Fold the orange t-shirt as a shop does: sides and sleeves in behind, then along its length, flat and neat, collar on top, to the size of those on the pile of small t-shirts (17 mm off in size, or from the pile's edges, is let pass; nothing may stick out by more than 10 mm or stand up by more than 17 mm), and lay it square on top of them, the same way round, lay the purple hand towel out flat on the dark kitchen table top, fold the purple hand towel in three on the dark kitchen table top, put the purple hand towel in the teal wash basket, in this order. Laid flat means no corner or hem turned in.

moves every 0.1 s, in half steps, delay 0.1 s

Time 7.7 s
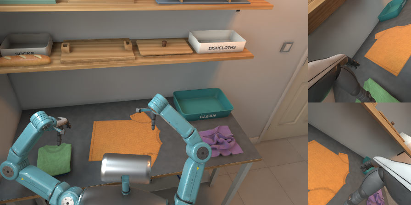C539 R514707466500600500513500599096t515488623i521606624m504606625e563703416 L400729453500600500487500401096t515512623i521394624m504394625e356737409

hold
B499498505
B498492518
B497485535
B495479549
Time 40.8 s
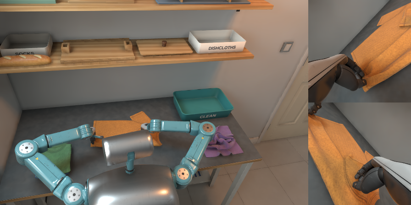C539 R504782502500600500459500591008t515535624i521559626m504559625e588732471 L424781490500600500512500401008t515465624i521442625m504442625e370724420

L498500522
L498500522
L498498524e510492511
L498490524
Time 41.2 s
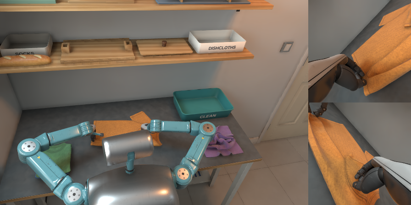C539 R504782502500600500459500591008t515535624i521559626m504559625e588732471 L424781495500600500512500401008t515465624i521442625m504442625e371723422

L498478522
L496472518
L497472514
L501482508
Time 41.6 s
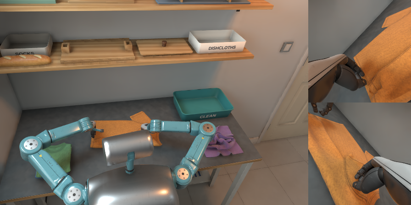C539 R504782502500600500459500591008t515535624i521559626m504559625e588732471 L423777499500600500512500401008t515465624i521442625m504442625e373722423

hold
L500500500
hold
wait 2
R500502500 L509500495
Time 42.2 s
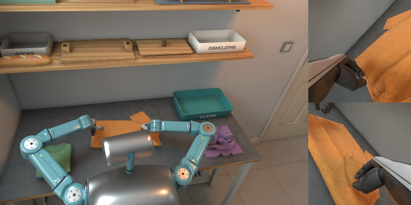C539 R504782502500600500459500591008t515535624i521559626m504559625e588732471 L423775500500600500512500401008t515465624i521442625m504442625e373721424

R500504500 L518500491
L524500489
R499502498 L526500488
R500502496 L527500488
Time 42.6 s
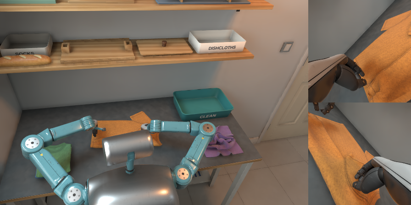C539 R504782502500600500459500591008t515535624i521559626m504559625e588732471 L427775498500600500512500401008t515465624i521442625m504442625e375720425

R502502495 L529500487
R502500495 L527500488
R502500495 L524500489
R502500495i500500499 L518502491
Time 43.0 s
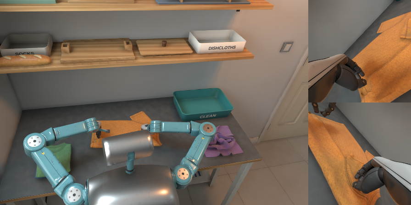C539 R505783501500600500459500591008t515535624i521559626m504559625e588732471 L433775495500600500512500401008t515465624i521442625m504442625e376720426

R502500495 L514502493
R500500496 L509502497
R500500494 L506504498
R502500493 L504510499e503496501
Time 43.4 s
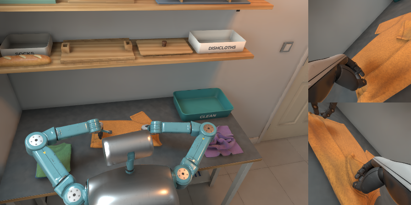C539 R505783500500600500459500591008t515535624i521559625m504559625e589732471 L436775494500600500512500401008t515465624i521442625m504442625e378719428

R502500495t500505499i500498500m500498500 L502516499
Rt501509498i499495499m500497499 L500516500
Rt501511497i499493498m500496499 L498518501
Rt500506498i500496498
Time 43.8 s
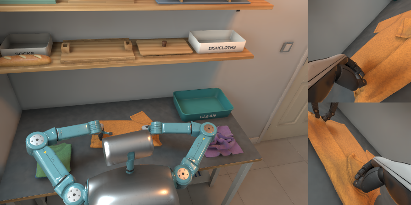C539 R505783499500600500459500591000t516541623i521555624m504557625e589732470 L436778494500600500512500401008t515465624i521442625m504442625e378719428

Rt500501500i500499500m500499500 L500504500
Rt500498501i500500501
Rt500497501i500501500m500501500 L500500500
hold
Rt500498501i500501501m500500501
Rt500498501i500501501
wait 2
